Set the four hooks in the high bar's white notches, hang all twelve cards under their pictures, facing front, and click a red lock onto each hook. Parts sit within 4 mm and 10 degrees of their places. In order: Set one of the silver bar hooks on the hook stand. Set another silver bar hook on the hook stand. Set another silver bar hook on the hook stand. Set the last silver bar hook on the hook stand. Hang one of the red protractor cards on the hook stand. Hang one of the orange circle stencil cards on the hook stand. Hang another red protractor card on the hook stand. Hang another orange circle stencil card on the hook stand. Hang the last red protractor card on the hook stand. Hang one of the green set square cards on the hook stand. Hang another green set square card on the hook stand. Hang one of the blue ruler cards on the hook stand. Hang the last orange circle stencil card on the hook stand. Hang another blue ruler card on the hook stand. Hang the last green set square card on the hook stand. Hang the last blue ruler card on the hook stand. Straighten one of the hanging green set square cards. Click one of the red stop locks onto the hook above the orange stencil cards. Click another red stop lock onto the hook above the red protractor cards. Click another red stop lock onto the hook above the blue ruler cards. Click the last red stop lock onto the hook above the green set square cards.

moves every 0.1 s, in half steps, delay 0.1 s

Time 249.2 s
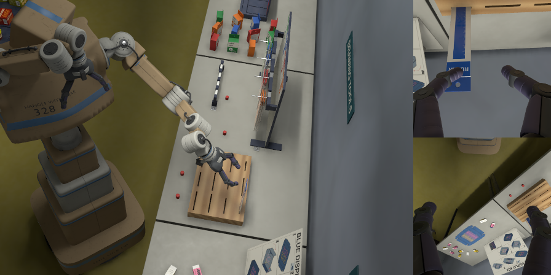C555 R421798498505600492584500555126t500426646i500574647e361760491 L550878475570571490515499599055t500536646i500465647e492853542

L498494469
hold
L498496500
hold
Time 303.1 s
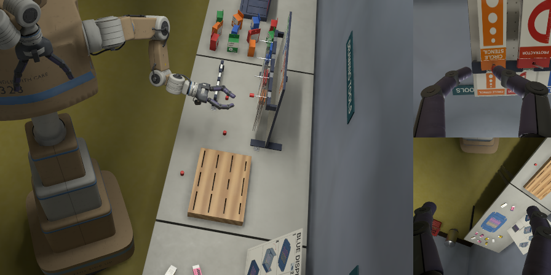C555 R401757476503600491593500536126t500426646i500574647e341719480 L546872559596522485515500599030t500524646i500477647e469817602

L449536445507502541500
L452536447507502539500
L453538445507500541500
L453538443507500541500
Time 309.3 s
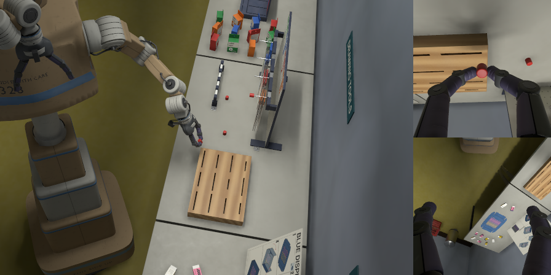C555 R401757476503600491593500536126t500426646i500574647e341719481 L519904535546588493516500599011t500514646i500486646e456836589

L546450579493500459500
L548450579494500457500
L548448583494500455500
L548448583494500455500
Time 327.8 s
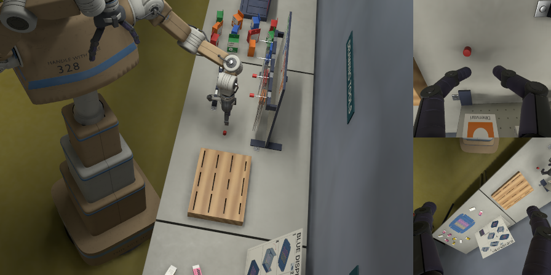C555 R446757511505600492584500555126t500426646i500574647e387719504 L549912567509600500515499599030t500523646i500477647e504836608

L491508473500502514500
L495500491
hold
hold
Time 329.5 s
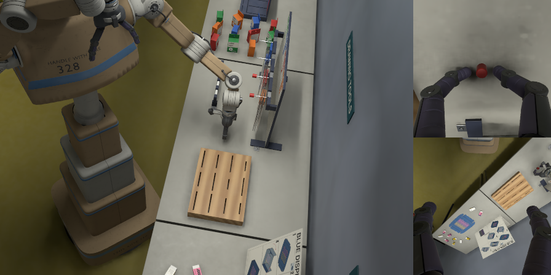C555 R446757511505600492584500555126t500426646i500574647e386719504 L548928562500600500516500599030t500523646i500477647e508836596

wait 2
Lt500495500i500505500
hold
Lt500495500i500505500
Lt500495500i500505500
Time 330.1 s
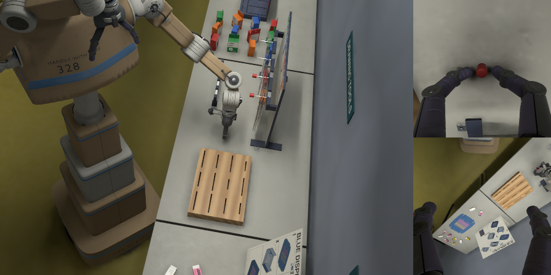C555 R446757511505600492584500555126t500426646i500574647e386719504 L548928562500600500516500599024t500520646i500480647e508836596

Lt500495500i500505500
Lt500495500i500505500
Lt500495500i500505500
Lt500499499i500503499
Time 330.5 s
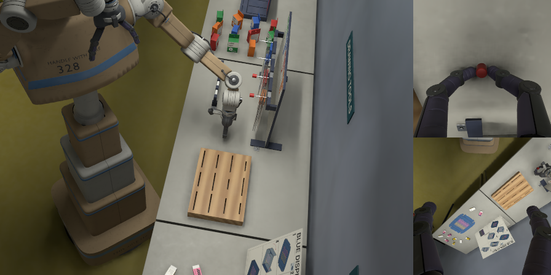C555 R446757511505600492584500555126t500426646i500574647e386719504 L548928562500600500516500599013t500514646i500484647e508836596

Lt500496498i500507497
Lt500493496i500512494
Lt500491497i500512495
Lt500491497
hold
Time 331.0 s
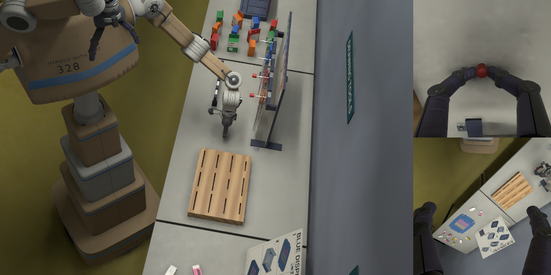C555 R446757511505600492584500555126t500426646i500574647e386719504 L548928562500600500516500599011t500514646i500487646e508836596

hold
L496486499i500512496
L496472501498500498500
L499454510497500492500
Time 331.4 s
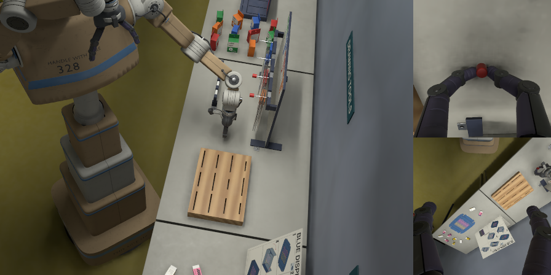C555 R446757511505600492584500555126t500426646i500574647e386719504 L548927561500600500516500599011t500513646i500486646e508836596

L501442522498500486500
L503442537497500475500e469508571
L504446547494500467500
L505446553493500461500
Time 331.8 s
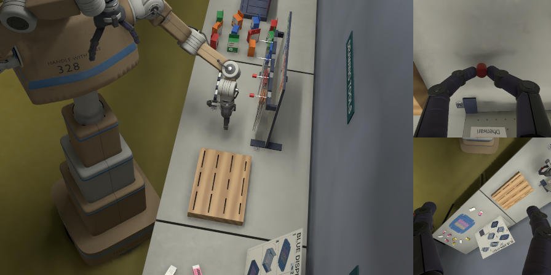C555 R446757511505600492584500555126t500426646i500574647e386719504 L549916567514599498516500599011t500513646i500486646e504837607

L507448553493500461500
L507448553493500459500
L507448551493500459500
L505448551493500459500
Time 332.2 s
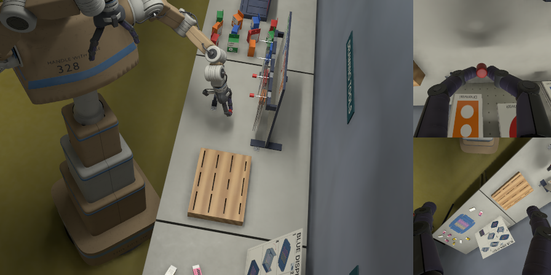C555 R446757511505600492584500555126t500426646i500574647e387719504 L551906577540591494516500599011t500513646i500486646e495833629

L507450551491500459500
L507450553492500457500
L509448556494500455500
L511448558494500455500
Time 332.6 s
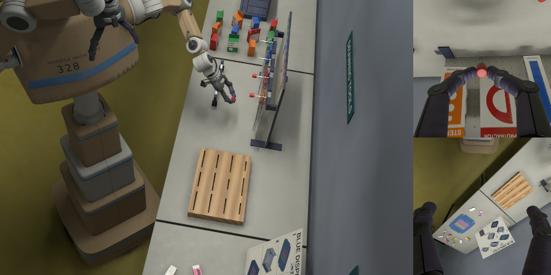C555 R446757511505600492584500555126t500426646i500574647e387719504 L554896587563577489516501599011t500513646i500486646e490820646

L510450560494498455500
L511452558494498455500
L509452558496498455500
L511450558495500457500
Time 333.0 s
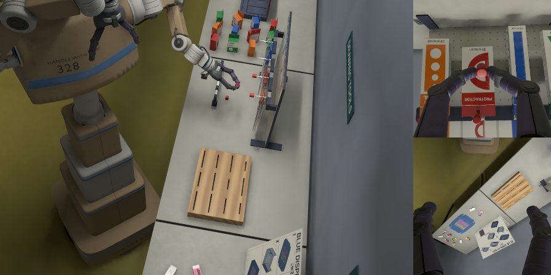C555 R446757511505600492584500555126t500426646i500574647e387719504 L557886598583554486516501599011t500513646i500486646e481817651

L511450558494500457500
L511450558494500455500
L509452556494498455500
L509454552493498459500
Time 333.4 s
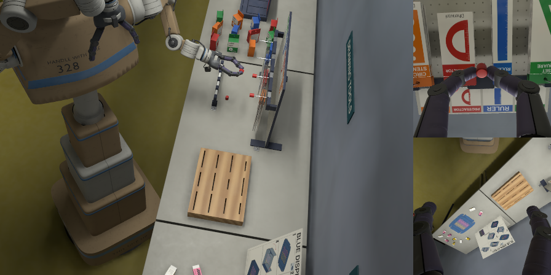C555 R446757511505600492584500555126t500426646i500574647e387719504 L560876610595527484516500599011t500513646i500486646e473818652

L510454550493498461500
L507464539496500469500
L503476525499500480500
L500486512499500490500
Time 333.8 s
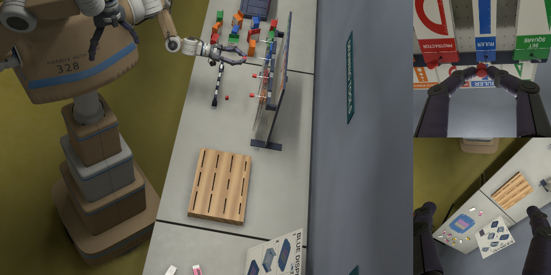C555 R446757511505600492584500555126t500426646i500574647e387719504 L562867619599503484516500599011t500513646i500486646e468822650

L498492504499498494500
hold
hold
L504498501
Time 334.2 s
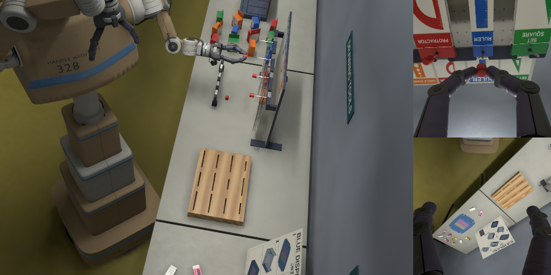C555 R446757511505600492584500555126t500426646i500574647e387719504 L562866619599499485515500599011t500513646i500486646e467823649

L512496500500500498500
L522494499499500496500
L529494496499498496500
L531494494
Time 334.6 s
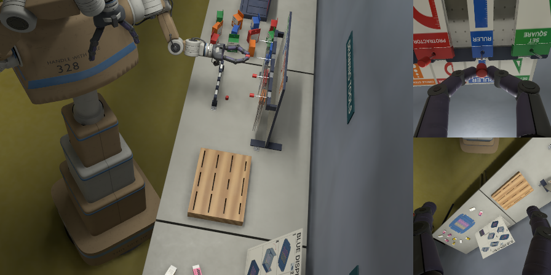C555 R446757511505600492584500555126t500426646i500574647e387719504 L566866619599497485515501599011t500513646i500486646e469824648

L529494496500498498500
L525494497
L516494498
L510496497
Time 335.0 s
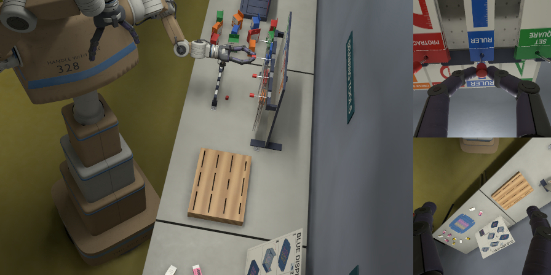C555 R446757511505600492584500555126t500426646i500574647e387719504 L572866618599496486514500599011t500513646i500486646e473826646

hold
L500496500
hold
hold
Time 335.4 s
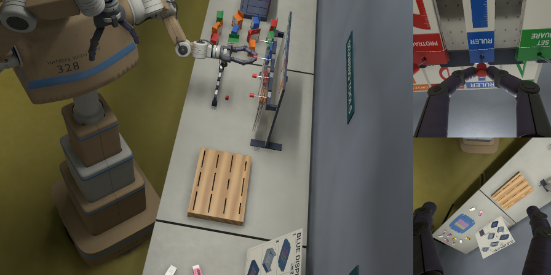C555 R446757511505600492584500555126t500426646i500574647e387719504 L573866618599496486514500599011t500513646i500486646e474827645

hold
L500496500t500486494i500520491
L502496498t500480490i500529485
L504496499t500480489i500529484
L504496501t500484493i500523489
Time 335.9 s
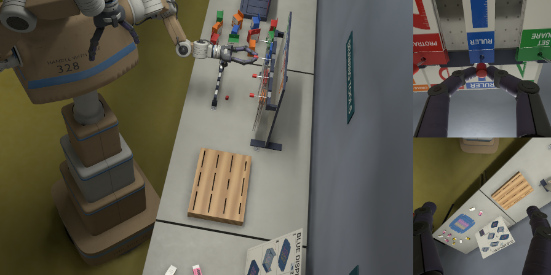C555 R446757511505600492584500555126t500426646i500574647e387719504 L574866618599496486514500599010t500513646i500487646e474827645

Lt500495498i500508497
L498496500t500502500i500499500
Lt500504500i500497500
Lt500504500i500496500
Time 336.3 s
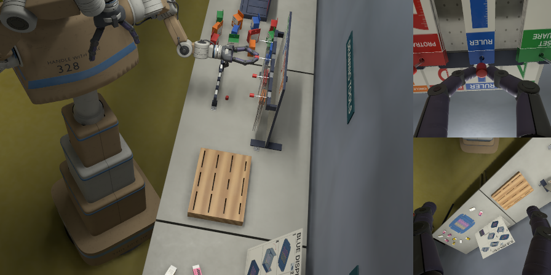C555 R446757511505600492584500555126t500426646i500574647e387719504 L575866618599496486514500599011t500514646i500486646e475827645

Lt500503500
Lt500503500
hold
L496496501i500499500
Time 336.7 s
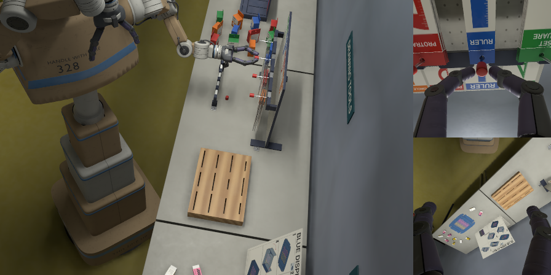C555 R446757511505600492584500555126t500426646i500574647e387719504 L575866618599496486514500599020t500518646i500482646e475827645

L486496502500502500500
L477498503
L471498504500502502500
L473498505
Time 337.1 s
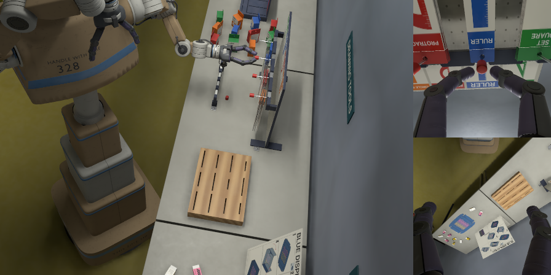C555 R446757511505600492584500555126t500426646i500574647e387719504 L572866618599497485515500599021t500519646i500481646e473826646

L481498504
hold
hold
Lt500496500i500505500
hold
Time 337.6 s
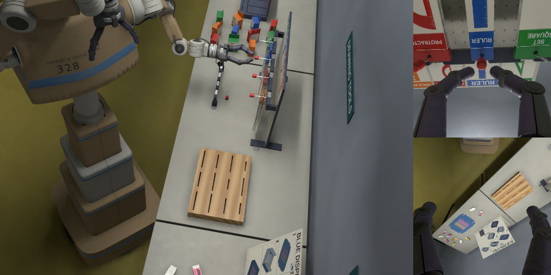C555 R446757511505600492584500555126t500426646i500574647e387719504 L570866619599498485515501599021t500519646i500481646e471825647

Lt500496500
Lt500496500i500505500
Lt500496500i500505500
Lt500496500i500505500
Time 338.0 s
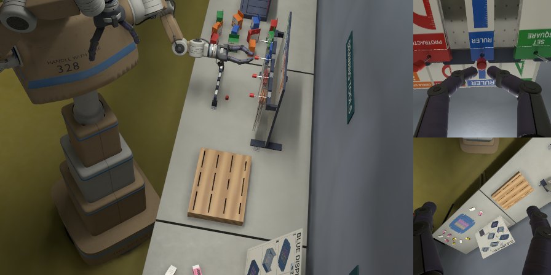C555 R446757511505600492584500555126t500426646i500574647e387719504 L570866619599498485515501599012t500515646i500486647e471825647

Lt500496500i500505500
Lt500496500i500505500
Lt500496500i500505500
Lt500496500i500504500
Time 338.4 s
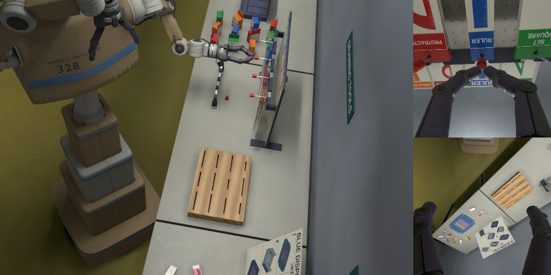C555 R446757511505600492584500555126t500426646i500574647e387719504 L570866619599498485515501599001t500510646i500492647e471825647

Lt500499500i500502499
L500496500t500494497i500510495
L504496499t500496498i500507497
L510496497
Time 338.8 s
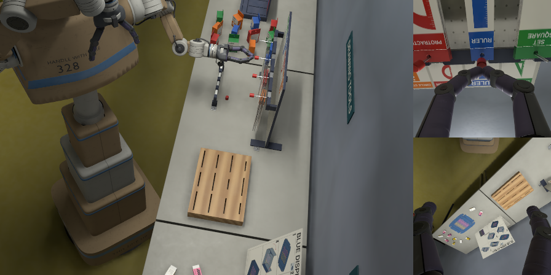C555 R446757511505600492584500555126t500426646i500574647e387719504 L570866619599498485515500599000t500507646i500494646e472825647

L514496498t500497499
L519496496
L525496497
L529496498t500497499i500504499
